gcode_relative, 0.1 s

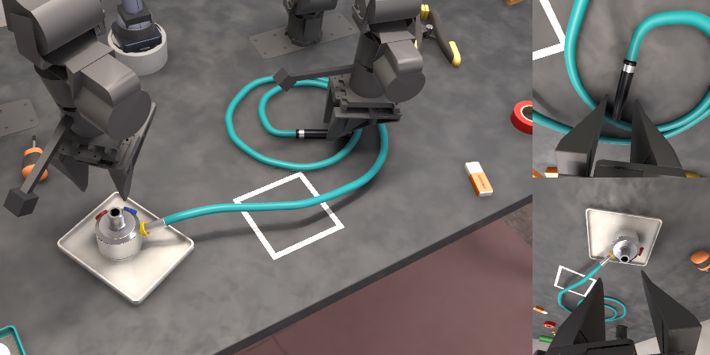R 375 -172 143, -8 21 -97, -69 -71 -10, 53. L 305 209 26, -1 -2 -100, -92 40 0, 37. Camera 913 -264 800, -55 33 -77, 45 89 6

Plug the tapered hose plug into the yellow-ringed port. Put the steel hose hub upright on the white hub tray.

T2 G91 G1 X-0.9 Y-0.2 Z-4.8 A0.0 B0.2 C-0.1 S36.7
